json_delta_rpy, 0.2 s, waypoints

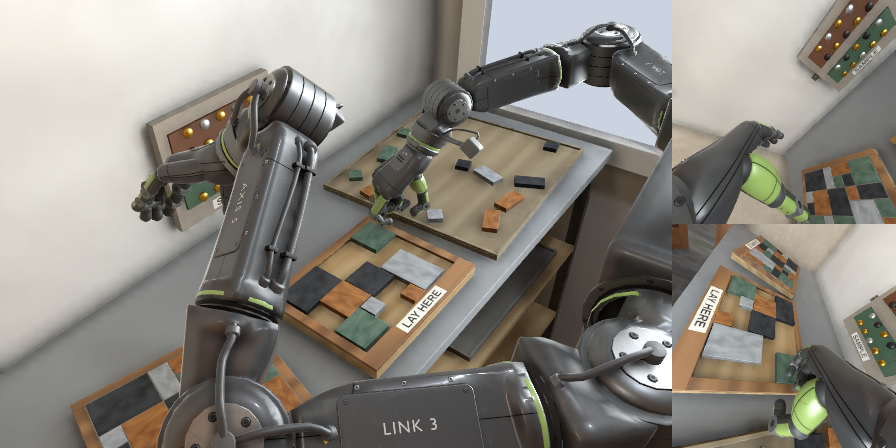R 469 -127 50, -4 -5 -100, 49 87 -7, 21, tips 17 21 107, 17 72 107, 6 43 74, -10 41 64, -22 40 59. L 513 259 275, 14 30 -94, -99 0 -15, 96, tips 15 12 123, 21 -106 124, 4 -106 125, -13 -107 122, -28 -104 102. Base. Camera 45 570 701, 50 -60 -63, -80 -60 -5

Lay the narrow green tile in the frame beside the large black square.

{"right": {"position": {"x": 35.5, "y": -44.1, "z": -0.1}, "rotation": {"roll": 0.9, "pitch": -0.6, "yaw": -9.0}, "grip": 0.23, "thumb": {"thumb_x": -0.8, "thumb_y": 0.4, "thumb_z": -0.4}, "index": {"index_x": -0.8, "index_y": 0.2, "index_z": 0.5}, "middle": {"middle_x": 0.0, "middle_y": 0.0, "middle_z": 0.2}, "ring": {"ring_x": 0.0, "ring_y": -1.0, "ring_z": 1.0}, "little": {"little_x": 1.0, "little_y": -1.0, "little_z": 1.0}}, "left": {"position": {"x": 0.1, "y": -0.1, "z": 0.1}}, "base": {"forward": 0.1, "left": 0.2, "turn_left": 0.0}}
